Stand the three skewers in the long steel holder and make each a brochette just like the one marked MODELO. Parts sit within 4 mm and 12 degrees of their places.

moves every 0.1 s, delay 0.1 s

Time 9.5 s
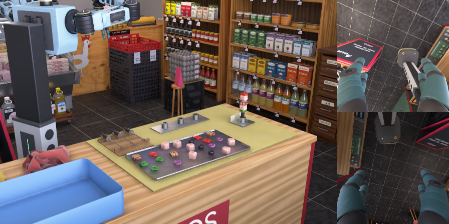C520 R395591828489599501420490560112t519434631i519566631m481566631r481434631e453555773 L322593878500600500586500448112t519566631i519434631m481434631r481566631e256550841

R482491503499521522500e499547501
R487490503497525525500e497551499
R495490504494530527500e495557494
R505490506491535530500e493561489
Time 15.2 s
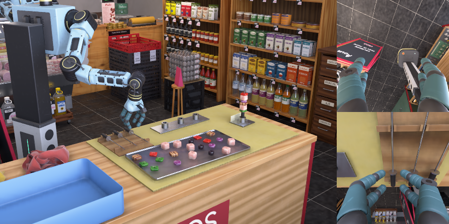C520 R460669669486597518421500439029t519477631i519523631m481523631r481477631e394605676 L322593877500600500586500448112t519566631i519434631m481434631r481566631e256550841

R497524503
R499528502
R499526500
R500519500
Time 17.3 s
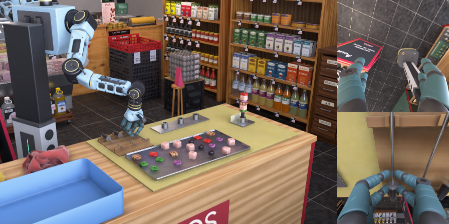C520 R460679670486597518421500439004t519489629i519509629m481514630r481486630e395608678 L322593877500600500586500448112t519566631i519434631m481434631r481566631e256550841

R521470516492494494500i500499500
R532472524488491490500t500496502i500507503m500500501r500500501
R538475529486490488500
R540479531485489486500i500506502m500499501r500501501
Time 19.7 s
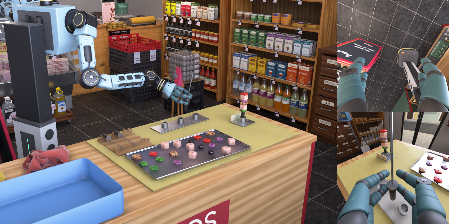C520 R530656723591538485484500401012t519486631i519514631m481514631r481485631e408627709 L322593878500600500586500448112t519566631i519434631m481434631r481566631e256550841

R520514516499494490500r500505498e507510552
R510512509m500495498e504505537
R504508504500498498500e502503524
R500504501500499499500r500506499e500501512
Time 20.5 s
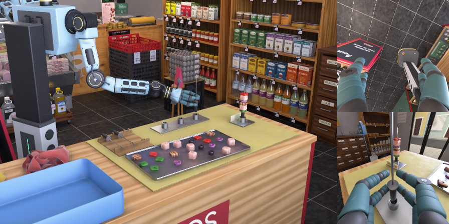C520 R537660729596526492492499400012t519486631i519514631m481515631r481486632e410629724 L322593878500600500586500448112t519566631i519434631m481434631r481566631e256550841

Rm500494498
hold
R499499498
R499499497
hold
Rr500506497
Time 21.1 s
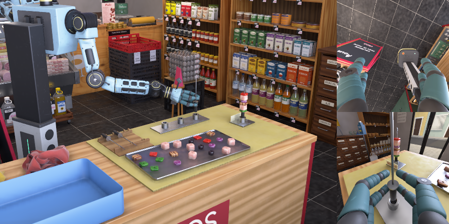C520 R537660729596526492492499400012t519486631i519514631m481515631r481486631e410629724 L322593878500600500586500448112t519566631i519434631m481434631r481566631e256550841

hold
Rm500493498
hold
R500500499
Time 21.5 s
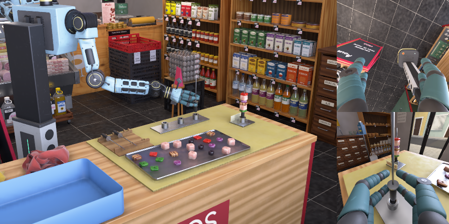C520 R537660729596526492492499400012t519486631i519514631m481515631r481486631e410629724 L322593878500600500586500448112t519566631i519434631m481434631r481566631e256550841

R500505500r500506498
R501512500501500500500
R501518500
R500520500m500493498
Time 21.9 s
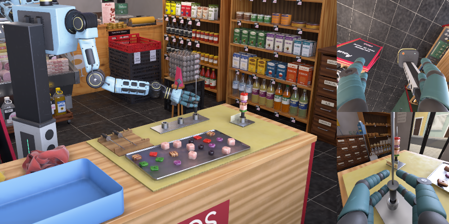C520 R538662729596526492492500400012t519486631i519514631m481514631r481486631e411629728 L322593878500600500586500448112t519566631i519434631m481434631r481566631e256550841

R499520500
R499519500
R499513500r500507498
hold
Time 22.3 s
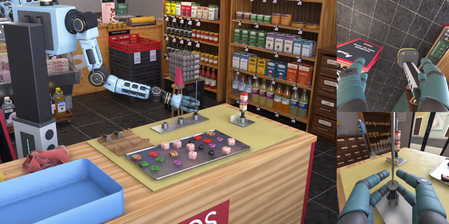C520 R538669729596526493492500400012t519486631i519514631m481514631r481486631e413628738 L322593878500600500586500448112t519566631i519434631m481434631r481566631e256550841

hold
hold
hold
Rt500494500i500506500m500499498r500500499
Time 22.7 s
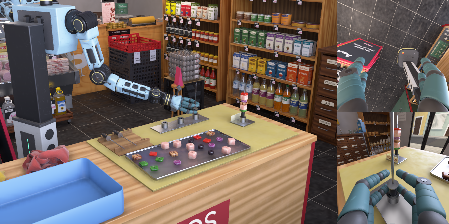C520 R537670729596526493492500400012t519486631i519514631m481514631r481486631e413628738 L322593878500600500586500448112t519566631i519434631m481434631r481566631e256550841

Rt500491500i500509500m500503498r500496499
Rm500505498r500494499
Rm500505499r500494500
Rm500505501r500495501
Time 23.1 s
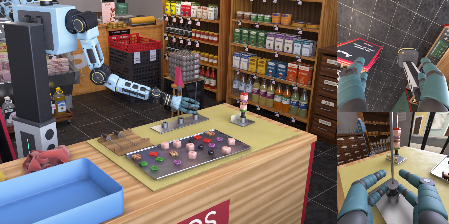C520 R538670729596526492492500400028t519478631i519522631m481518630r481482630e414628738 L322593878500600500586500448112t519566631i519434631m481434631r481566631e256550841

Rm500504501
R498499499m500503501r500498501
R491497500
R481494500r500499500
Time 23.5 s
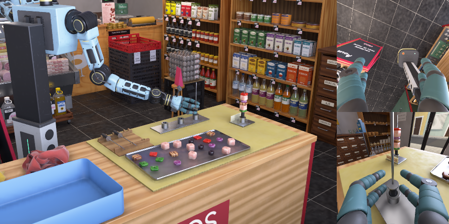C520 R537670729596526492492500400030t519477631i519523631m481522631r481478631e412628738 L322593878500600500586500448112t519566631i519434631m481434631r481566631e256550841

R467487499500502503500e461506469
R456481496500503506500e453504456
R451480489501506511500e454499448
R450484482503508515500e462494450
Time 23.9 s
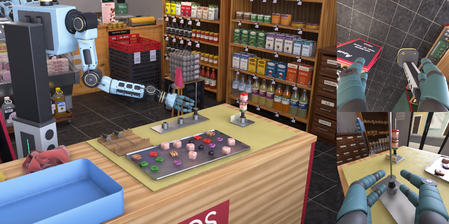C520 R526666728595530489489499401030t519477631i519523631m481523631r481477631e398630724 L322593878500600500586500448112t519566631i519434631m481434631r481566631e256550841

R454489476504509519500e471491457
R459494473504509520500e478490466
R463497471505510520500e484491474
R466498470505510520500
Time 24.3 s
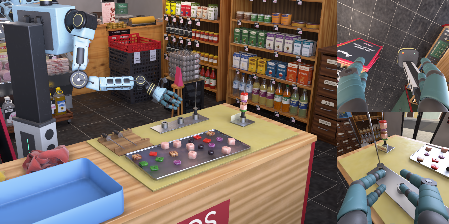C520 R510662720584550481479500402030t519477631i519523631m481523631r481477631e389627711 L322593878500600500586500448112t519566631i519434631m481434631r481566631e256550841

R467498469506511520500
R469499469506510520500
R470500470507510520500
R471500470508510520500e500495487
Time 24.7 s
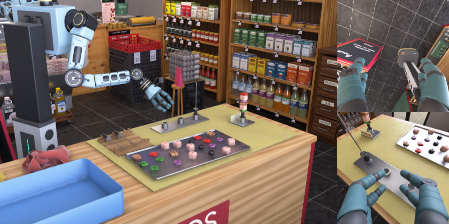C520 R498662710568570476467500406030t519477631i519523631m481523631r481477631e386625706 L322593878500600500586500448112t519566631i519434631m481434631r481566631e256550841

R471500469508511519500e502496487
R471501469508511519500e503496488
R472501469509511519500e504497490
R472501468510511518500e505496490
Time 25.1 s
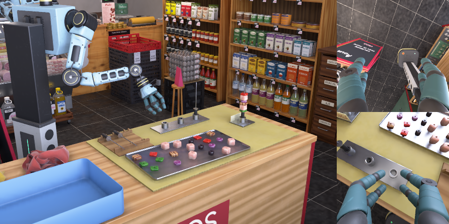C520 R488663700547585477456500410030t519477631i519523631m481523631r481477631e387623702 L322593878500600500586500448112t519566631i519434631m481434631r481566631e256550841

R471502468510511518500e505496490
R470502467511511518500e505496489
R470502467511511517500e505496489
R469503466512511517500
